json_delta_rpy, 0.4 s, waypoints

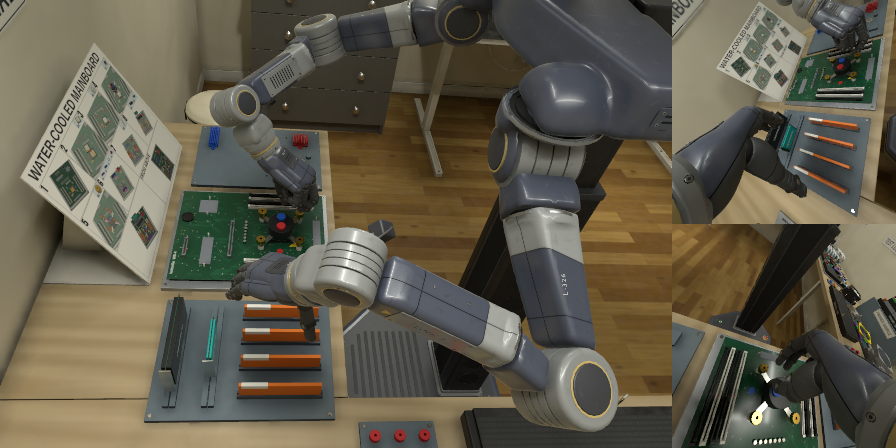R 387 -25 84, 0 0 -100, -95 30 0, 21, tips 15 29 125, 24 64 126, 6 64 125, -10 40 66, -22 39 60. L 413 310 191, 0 0 -100, -71 70 0, 96, tips 15 12 123, 21 -106 124, 4 -106 125, -13 -107 122, -28 -104 102. Base. Camera 424 746 825, -12 -69 -72, -99 6 10

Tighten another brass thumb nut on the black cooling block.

{"right": {"position": {"x": -13.1, "y": -13.7, "z": -14.7}, "rotation": {"roll": 0.1, "pitch": 0.1, "yaw": 16.3}, "thumb": {"thumb_x": 0.5, "thumb_y": -0.5, "thumb_z": 0.0}, "index": {"index_x": 0.0, "index_y": -0.1, "index_z": 0.0}, "middle": {"middle_x": 0.0, "middle_y": -0.1, "middle_z": 0.0}, "ring": {"ring_x": 0.0, "ring_y": -0.1, "ring_z": -0.4}, "little": {"little_x": -0.1, "little_y": 0.2, "little_z": -0.5}}, "left": {"position": {"x": 0.1, "y": 0.1, "z": 0.2}}, "base": {"forward": 0.1, "left": 0.0, "turn_left": 0.0}}
